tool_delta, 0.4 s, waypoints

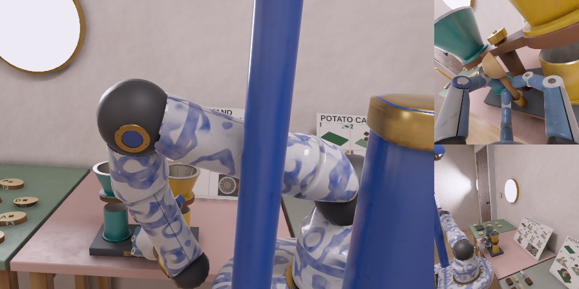R -152 456 808, -49 15 86, 49 86 13, 16, tips 0 -16 132, 15 9 133, -13 7 132. Base. Camera 537, 2 30 95, 100 -5 0

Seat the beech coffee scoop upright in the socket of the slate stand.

R501499501493514502498t500499499i497498497m501501498 B500500500
